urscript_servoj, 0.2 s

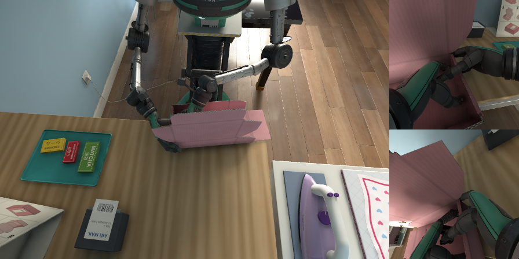R joints 13 21 -14 93 67 -48 41, 524 -72 867, -1 94 -35, 95 -11 -30, 96, tips 15 -12 123, 23 104 125, 6 107 125, -10 41 64, -21 39 59. L joints 30 18 -59 99 3 -53 89, 478 -97 829, 10 -60 -79, -99 -17 0, 82, tips 13 -10 123, 14 -108 122, 3 -107 125, -10 -38 59, -21 -38 54. Torso joints 292. Base. Camera 861 28 1551, -47 -6 -88, -10 99 -2
servoj([0.2231, 0.3699, -0.2494, 1.6317, 1.1617, -0.8435, 0.7086]) # right
rq_move(0) # right
set_thumb([0.015, -0.012, 0.123]) # right
set_index([0.023, 0.104, 0.125]) # right
set_middle([0.006, 0.107, 0.125]) # right
set_ring([-0.010, 0.041, 0.064]) # right
set_little([-0.021, 0.039, 0.059]) # right
servoj([0.5239, 0.3143, -1.0211, 1.7194, 0.0579, -0.9327, 1.5550]) # left
rq_move(37) # left
set_thumb([0.013, -0.010, 0.123]) # left
set_index([0.014, -0.108, 0.122]) # left
set_middle([0.003, -0.107, 0.125]) # left
set_ring([-0.010, -0.038, 0.059]) # left
set_little([-0.021, -0.038, 0.054]) # left
set_torso([0.292])
set_base([0.000, 0.000, 0.0000])

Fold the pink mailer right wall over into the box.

servoj([0.2197, 0.3623, -0.2561, 1.6384, 1.1484, -0.8377, 0.7218]) # right
set_index([0.024, 0.108, 0.124]) # right
set_middle([0.006, 0.106, 0.126]) # right
set_ring([-0.010, 0.040, 0.067]) # right
set_little([-0.021, 0.038, 0.059]) # right
servoj([0.5287, 0.3094, -1.0248, 1.7086, 0.0732, -0.9181, 1.5474]) # left
set_thumb([0.025, -0.008, 0.123]) # left
set_index([0.016, -0.106, 0.123]) # left
set_middle([0.004, -0.107, 0.125]) # left
set_ring([-0.010, -0.037, 0.059]) # left
set_little([-0.020, -0.038, 0.054]) # left
set_base([0.000, 0.000, 0.0002])
